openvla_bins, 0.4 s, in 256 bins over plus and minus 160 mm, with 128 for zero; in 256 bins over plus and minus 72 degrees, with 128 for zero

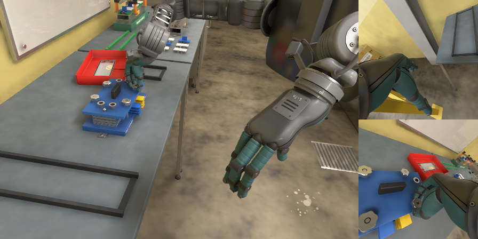R -155 -120 959, -5 83 55, -58 -48 66, 23, tips 13 26 124, 24 64 125, 6 64 125, -10 43 56. L 129 77 443, -5 83 56, 85 -26 46, 96, tips 15 12 123, 21 -106 124, 4 -106 125, -12 -107 122. Base. Camera 533, 5 -83 -56

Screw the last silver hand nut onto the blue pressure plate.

128 128 128 131 68 88 94 128 124 128 128 133 128 128 135 128 128 128 132 128 128 128 128 128 128 255 128 128 128 128 128 128 128 128 128 128 128 128 128 128 128
